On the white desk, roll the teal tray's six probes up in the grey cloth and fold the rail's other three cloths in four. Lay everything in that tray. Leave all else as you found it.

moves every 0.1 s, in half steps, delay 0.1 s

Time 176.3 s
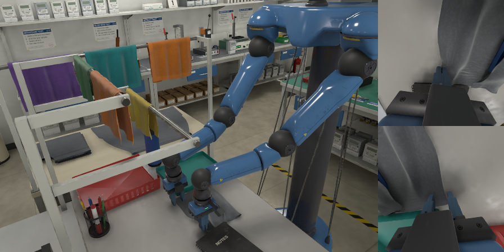C526 R478706483505600503414506449033e534629532 L504706446500600500586500551002e579627466

R500504500
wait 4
R500504500500500500496
R502504501
R502504501503500499492
R503504502
R505502503501500498496
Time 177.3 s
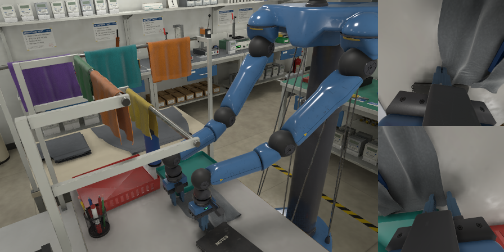C526 R478706483505600503414506449025e534629532 L504706446500600500586500551002e579627466

R505504503
R505504503500500500495
hold
R505504503501498498496
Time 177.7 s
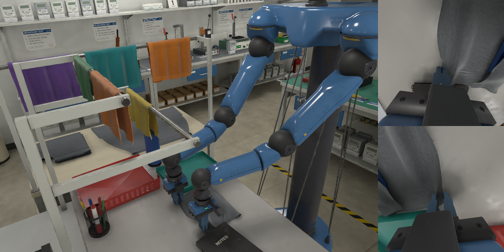C526 R479706483505600503414506449017e534630533 L504706446500600500586500551002e579627466

R505504503
R505504503501500498496
R507504504
R507504504500500500497
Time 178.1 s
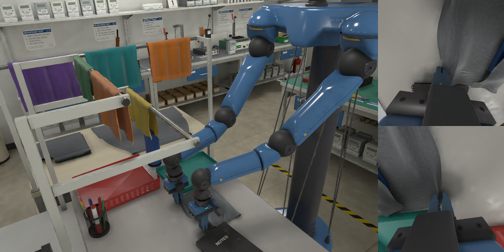C526 R479706483505600503414506449011e535630533 L504706446500600500586500551002e579627466

hold
R503504502501500498495
hold
R501504503
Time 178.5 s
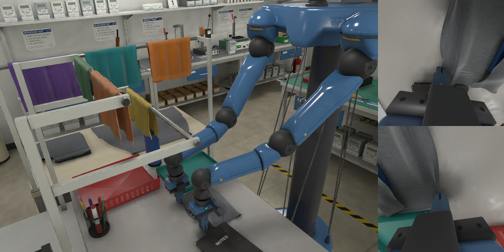C526 R480706484505600503414506449002e536631534 L504706446500600500586500551002e579627466

hold
hold
hold
R504490505498500503500 L503488499499500502500
R508474507495500509500 L506472501
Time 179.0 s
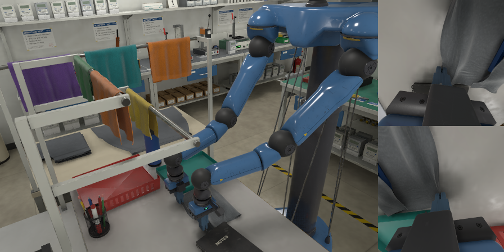C526 R480706484505600503414506449002e536631534 L504706446500600500586500551002e579627466

R511466509494500510500 L507464504496500503500
R511466509495498509500 L509464505495500504500
R511468509495498509500 L510468506497500505500
R512470507495500509500 L510472506498500503500
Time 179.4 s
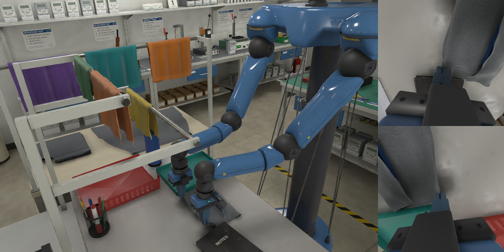C526 R483699486498600499414498448002e542638539 L506699447497600498586504551002e584632468

R514472508496500507500 L512472507498500503500
R515472510496500507500 L514472508497500505500
R517472511496500507500 L516472509494500506500
R519472511496500507500 L519472511494500506500
